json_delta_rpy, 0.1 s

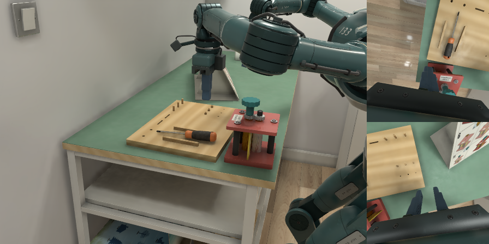R 435 -220 1006, 20 -9 -98, 2 -100 9, 29. L 442 217 1007, 0 -3 -100, 0 -100 3, 0. Base. Camera 153 1088 1310, 35 -85 -39, -92 -38 1

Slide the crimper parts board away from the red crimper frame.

{"right": {"position": {"x": 0.9, "y": -2.0, "z": -22.1}, "rotation": {"roll": -1.4, "pitch": -2.9, "yaw": 0.2}, "grip": 0.00}, "left": {"position": {"x": 2.9, "y": 2.7, "z": -23.1}, "rotation": {"roll": -0.4, "pitch": 0.0, "yaw": 0.2}}}
